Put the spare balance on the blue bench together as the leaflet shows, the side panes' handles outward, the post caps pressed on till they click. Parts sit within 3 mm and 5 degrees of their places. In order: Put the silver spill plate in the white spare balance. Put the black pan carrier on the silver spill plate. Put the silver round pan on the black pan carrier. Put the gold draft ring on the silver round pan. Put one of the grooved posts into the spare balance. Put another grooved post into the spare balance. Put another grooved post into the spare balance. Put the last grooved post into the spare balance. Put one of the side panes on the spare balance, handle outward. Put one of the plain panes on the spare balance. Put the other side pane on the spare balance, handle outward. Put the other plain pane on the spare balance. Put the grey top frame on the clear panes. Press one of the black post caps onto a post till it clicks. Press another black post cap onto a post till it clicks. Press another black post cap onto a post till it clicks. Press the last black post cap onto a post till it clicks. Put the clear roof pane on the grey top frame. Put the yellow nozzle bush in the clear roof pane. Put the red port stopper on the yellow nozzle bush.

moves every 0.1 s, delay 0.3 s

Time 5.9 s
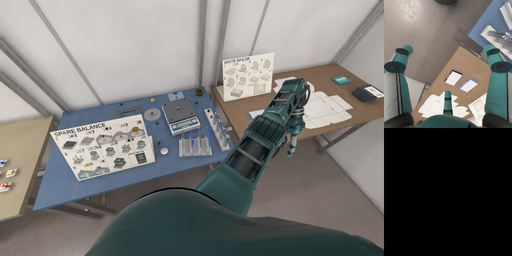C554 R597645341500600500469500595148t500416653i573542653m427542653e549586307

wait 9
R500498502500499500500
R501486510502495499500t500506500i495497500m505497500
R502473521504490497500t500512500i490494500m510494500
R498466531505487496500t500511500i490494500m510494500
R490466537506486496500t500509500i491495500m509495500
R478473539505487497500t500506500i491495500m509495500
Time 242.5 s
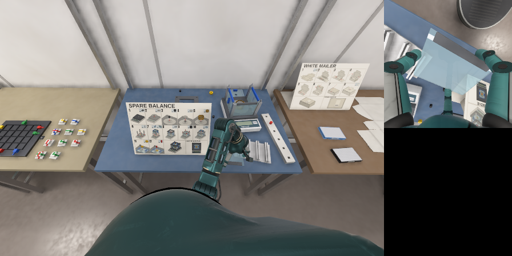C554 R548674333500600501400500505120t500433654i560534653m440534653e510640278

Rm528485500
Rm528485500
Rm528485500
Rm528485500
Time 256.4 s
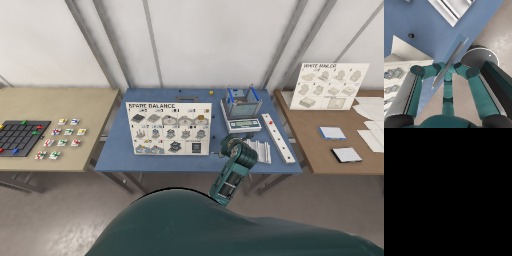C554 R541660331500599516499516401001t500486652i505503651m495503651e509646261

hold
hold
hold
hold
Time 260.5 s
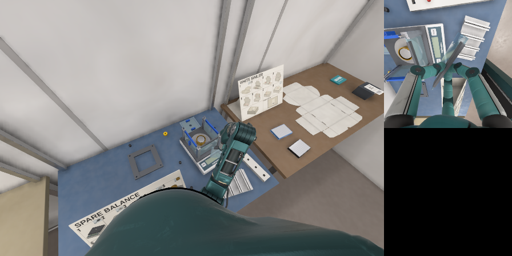C554 R541658334500600499499499400001t500486652i505503651m495503651e514641270

hold
R500499497
hold
hold
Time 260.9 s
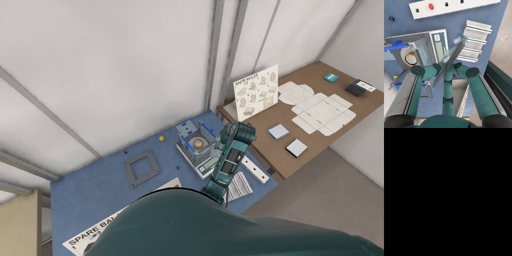C554 R541658334500600499499499400001t500486652i505503651m495503651e514641272

hold
hold
hold
hold
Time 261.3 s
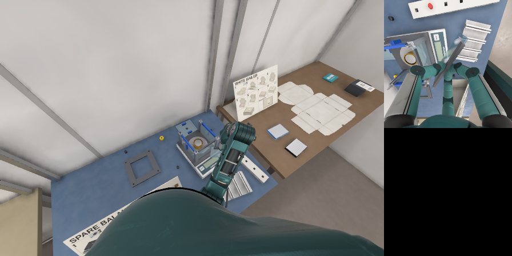C554 R541657335500600500499500400001t500486652i505503651m495503651e514641273

R492486505501495499500 B500500500
R483473513501489498500
R476466522501486497500
R471468527501485497500
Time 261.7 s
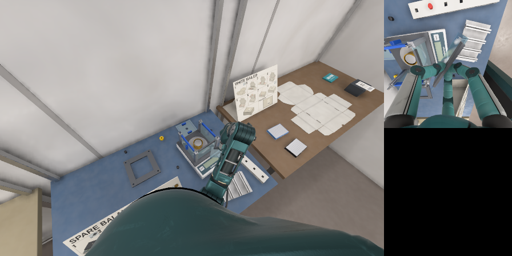C554 R540657335500600500500500400001t500486652i505503651m495503651e514641273

R467473531502485497500
R465480533502486497500
R464485535502487496500
R463488536502487496500
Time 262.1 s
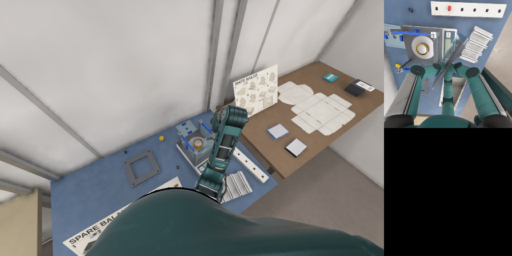C554 R530644344505600502520501402001t500486652i505503651m495503651e514636283

R462490537502487497500
R463493537501486496500
R463496537501486496500
R465501535502487496500
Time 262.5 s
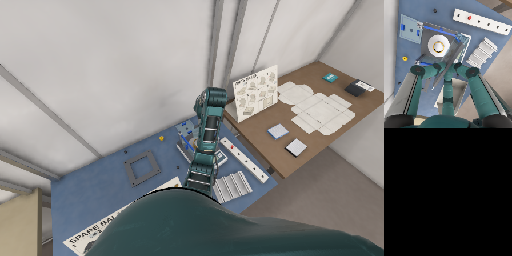C554 R516638358509599506537502407001t500486652i505503651m495503651e508630295

R475510525502491496500
R486517513502495498500
R495513504
R500505501501499500500
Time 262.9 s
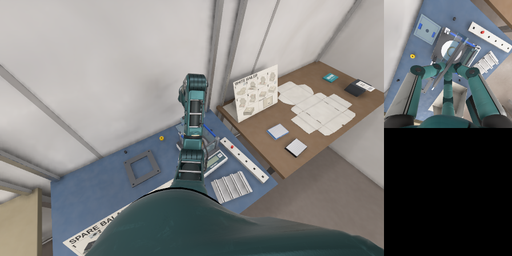C554 R499637375514599509556500417001t500486652i505503651m495503651e500623304

R501500500
hold
hold
R497506502
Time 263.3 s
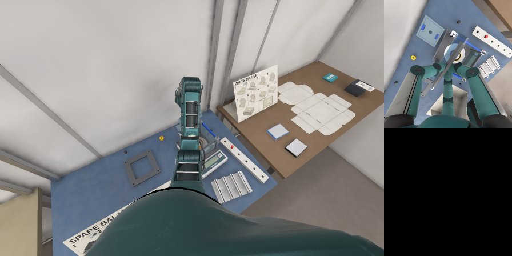C554 R497641377515598511559500419001t500486652i505503651m495503651e497624304

R496513504
R497515502501499500500
R499512501
R499509500
